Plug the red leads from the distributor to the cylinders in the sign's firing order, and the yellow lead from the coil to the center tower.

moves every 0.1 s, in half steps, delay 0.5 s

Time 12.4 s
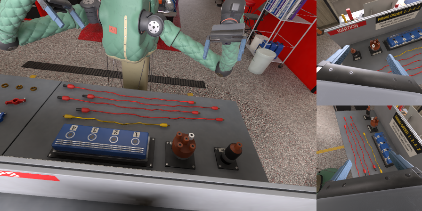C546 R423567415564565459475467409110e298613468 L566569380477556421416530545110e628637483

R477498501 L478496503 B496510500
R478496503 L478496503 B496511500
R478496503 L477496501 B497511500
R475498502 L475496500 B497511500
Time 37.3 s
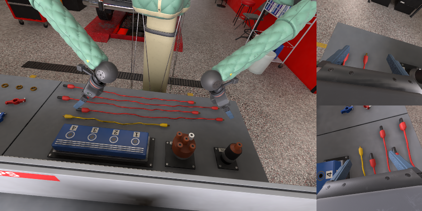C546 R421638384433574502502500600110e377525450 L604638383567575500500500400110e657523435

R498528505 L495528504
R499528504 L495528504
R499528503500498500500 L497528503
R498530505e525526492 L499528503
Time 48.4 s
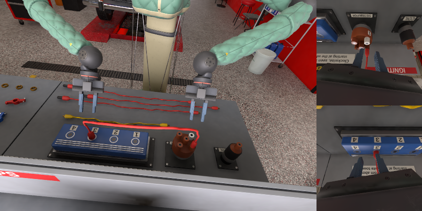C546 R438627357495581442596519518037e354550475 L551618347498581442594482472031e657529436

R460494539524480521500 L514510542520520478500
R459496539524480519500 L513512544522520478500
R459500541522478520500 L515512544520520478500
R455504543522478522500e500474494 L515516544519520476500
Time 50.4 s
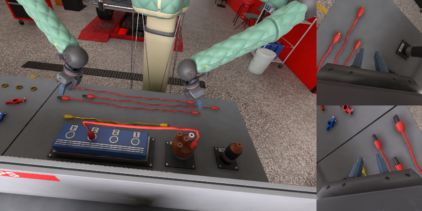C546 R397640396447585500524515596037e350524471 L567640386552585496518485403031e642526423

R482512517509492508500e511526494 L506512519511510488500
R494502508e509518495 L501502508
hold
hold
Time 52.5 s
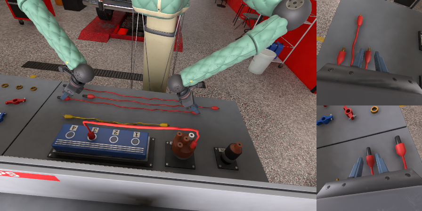C546 R389656403433574503505500600037e355533468 L571657393567574496494500400031e630535417

R499498504500500500463 L499496503500500500469
hold
hold
hold
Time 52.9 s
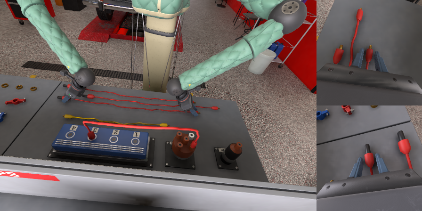C546 R389660403433574503505500600037e356536468 L571660393567574496494500400031e629537417

hold
hold
R502476495 L496474495e491490492
R505452490497502499500 L492452488498500501500e497476492
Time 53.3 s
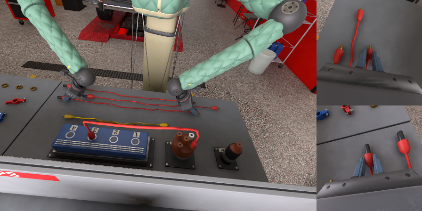C546 R389660403433574503505500600022e356537468 L571660394567575496494500400016e629537417

R507436485492506494500 L489438485494494506500e510470499
R510434486488512489500 L489434485489488512500e522474507
R512436485484516484500 L489436485485482518500e530472513
R512442485479520482500 L487442486480480522500
R511448483478522480500 L487450487480480522500
R511448483478522480500 L486450484480478522500
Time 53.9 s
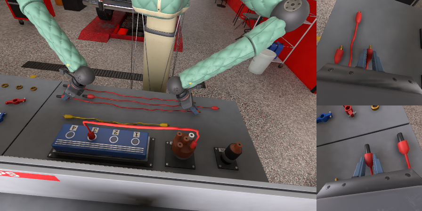C546 R390654402434575503506501600022e354532469 L570654391566575495494499400016e631532417

R513450481476522481500 L485450482480478522500
R513452481476520481500 L485450480481480524500
R517450475478520478500 L484450478481480524500
R519454475478520478500e492498509 L483454476480478522500
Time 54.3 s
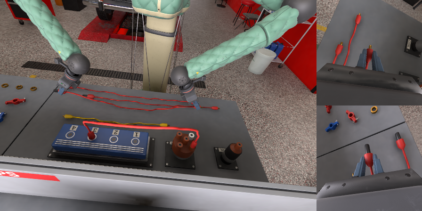C546 R393641398443582501520513597022e347527474 L567641388555583494509486401016e640526422

R521456470476522479500e497496503 L480456471478478522500
R522460465476522481500e499504503 L478460465480480522500
R524462460478522480500 L476460462481480524500
R524468458478520480500 L474464462481478524500
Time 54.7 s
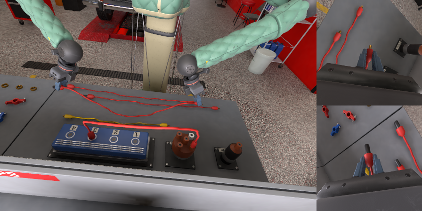C546 R396630393455589494538525589022e342525481 L564631383542590489528476407016e648523428

R528472457476520479500 L473468458478478522500e497500497
R529476454476522479500 L473472457478480522500e494500494
R528480452476522481500 L472474455478480522500e491506492
R529484454476520481500 L473478457480480522500e489512491
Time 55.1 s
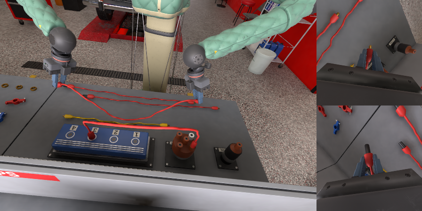C546 R402620384469594484558532575022e340524483 L559621375527594480549468419016e653521431

R531486454476520481500 L472480455481480524500e485508488
R530488452476520481500 L471484453481478524500
R529488450476520479500 L471486451478478522500
R529492450476522479500 L471488451478480522500
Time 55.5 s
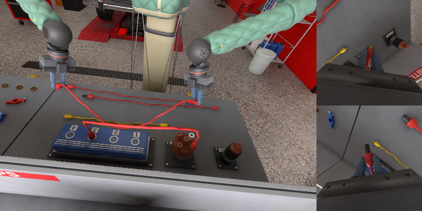C546 R408616373480594471574533558022e340527483 L554616365515594468567466434016e654521432

R528494450476522481500e526530478 L471488453478480522500
R528498452478520480500 L471488453480480522500
R528500452476520481500 L473490452480480522500
R528504450476522479500 L472492450479478524500
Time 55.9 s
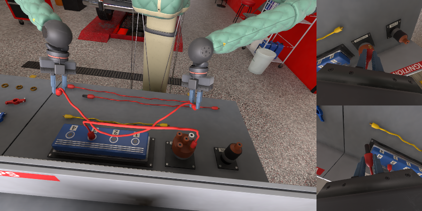C546 R414614364487591460585531542022e343533481 L548613355507590458581470449016e652523431

R524510452476522479500 L473496452478478522500e468530479
R517520456476520481500 L475498451478480522500e465530478
R513534464476520481500 L478508453478480522500e464540481
R506544473477520482500 L481520456480480522500e462546481
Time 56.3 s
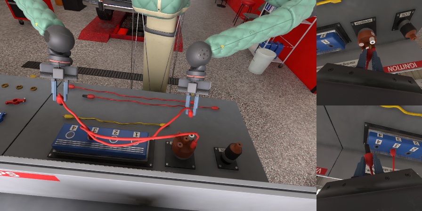C546 R421614351494583445596521520022e347539478 L542611342499583444593479468016e650527429

R502548480483514487500 L488532466484484516500
R499546485489508493500 L494538477491492510500
R497534491495504498500 L497532486
R499524496 L499522492
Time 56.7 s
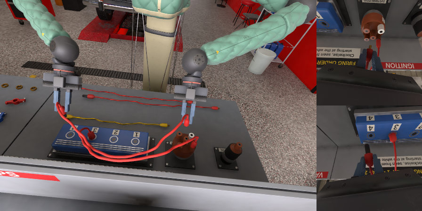C546 R425617341496575434599509504022e353551477 L537612332496574433598491484016e645533427

L500508500
R499500503
R499498503e513498487
R499498504499500498500e513498487
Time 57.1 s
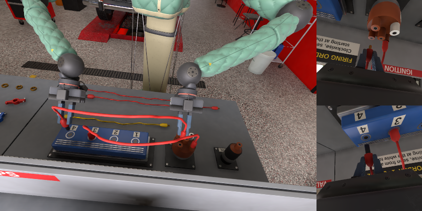C546 R426628336495568427600501494022e357562478 L535620325496567426600500495016e641540426

hold
R499498503
hold
hold
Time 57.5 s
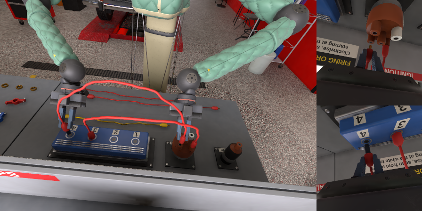C546 R426630335495568427600501494022e358562478 L535622324496566425600500494016e641541425

hold
R499502504 L496502501
R499506504498500501500 L496506501
R499510504 L497508503
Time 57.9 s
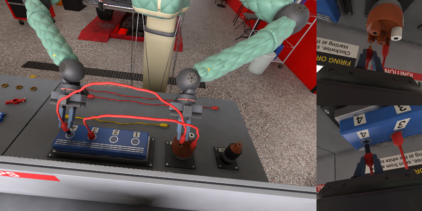C546 R426630335496568426600500494022e358562478 L535622324496567426600500494016e640541425

R499510504 L499508503
R499512503 L499512503
R499514503 L499516503
R499510503 L499512503
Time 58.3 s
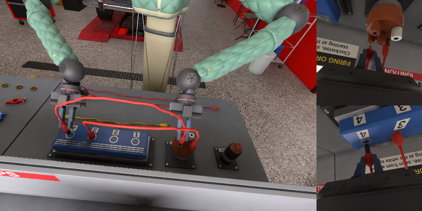C546 R426631336495567426600500494022e358563478 L535623324496567426600500494016e640542425

L499508503
hold
hold
hold
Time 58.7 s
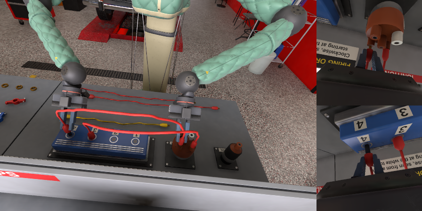C546 R426635336495567426600500494022e359565478 L535626324496566425600500495016e639543425

hold
hold
R499514503 L499512503
R499532503 L499522503e479510488
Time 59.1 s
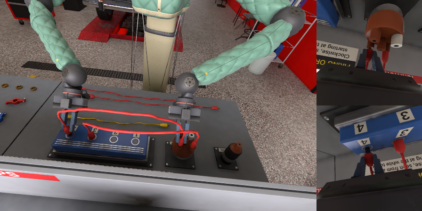C546 R426635336495567426600500494022e359565478 L535626324496566425600500495016e639544425

R499542503 L499530503
R499542503e524518490 L499530503
R499542503 L499534503
R499534503 L499536503
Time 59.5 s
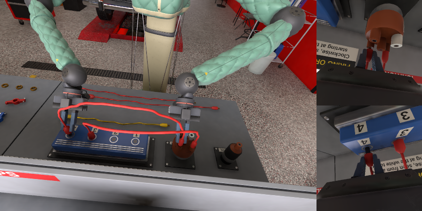C546 R426636336495567426600500494022e360566478 L535627324496566425600500495016e639544425

R499526503 L499528503
R499516503 L499518503
R499506503 L499506503
R499496503 L499498503
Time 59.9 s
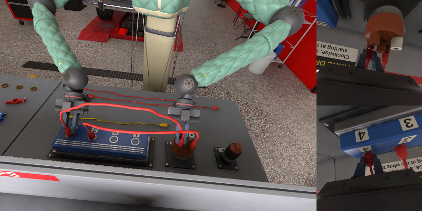C546 R426641336495565424600500494022e362569478 L535628324496564424600500495016e638545425

R499494503 L499496503
hold
hold
hold
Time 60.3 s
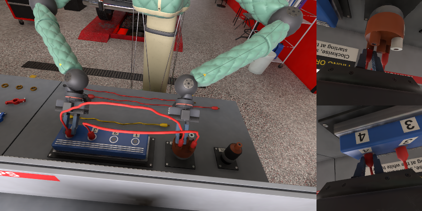C546 R426641336495566425600500494022e361569478 L535628324496564424600500495016e638545425

hold
hold
hold
hold
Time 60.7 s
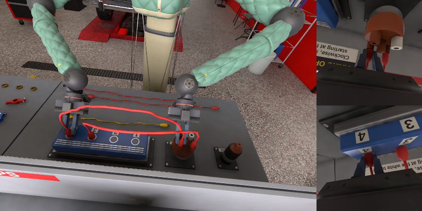C546 R426641336495567426600500494022e361568479 L535628324496566425600500494016e639544425

hold
hold
R499494504500500500510 L499496503500500500515
hold
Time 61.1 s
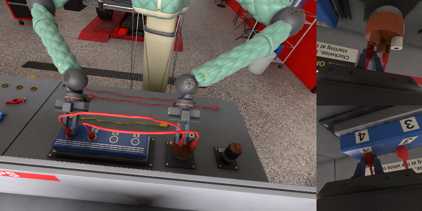C546 R426641336495567426600500494022e361568479 L535628324496566425600500494016e639544425

hold
hold
R499494509 L499492509
R500480523 L500478525
R499464540e480484509 L500464542
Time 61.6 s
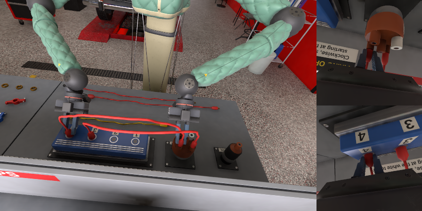C546 R426640336495567426600500494032e360568479 L535628324496566425600500494031e639544425

R500454557503498501500 L498456558501502497500e514482504
R497454560506494506500 L496458563506506494500e511476501
R496468550515486512500 L495470554513512487500e502476495
R493480536521480518500 L494488544519518481500e491474486
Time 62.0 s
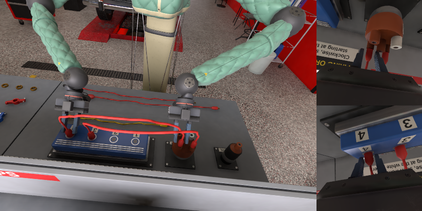C546 R426637339495567426600500494032e359567480 L535625327496567425600500494031e640543426

R493488530524478521500 L493496536520520478500e485476482
R490490527522478520500 L493498534519522476500
R489490529522478520500 L492500539521522476500
R488488534524478519500 L490496539520520478500
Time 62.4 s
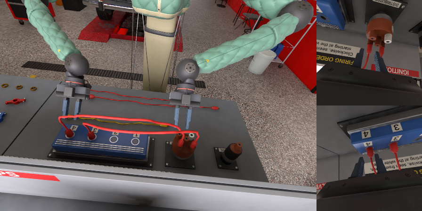C546 R425629350496572430600507501032e350559484 L534618339496571430599494488031e645537428

R488486534524478519500 L491498541520520478500
R488486532522478520500 L492500539520520478500
R488490532522478520500 L491504537522520478500
R485492530522478520500 L491506535522520478500
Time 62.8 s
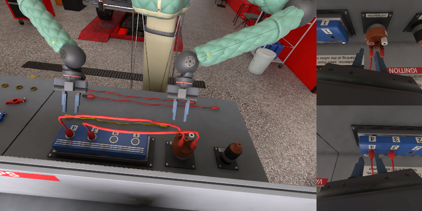C546 R424628355495580441596520518032e348548481 L533618345498581441594482472031e644532426

R483494531522480520500 L491508535520520478500
R483498531522480522500e516470473 L493508534520520478500e456492471
R481500530524478521500 L493512534521522476500e453488467
R480506528524478519500 L491514530519520476500e452500470
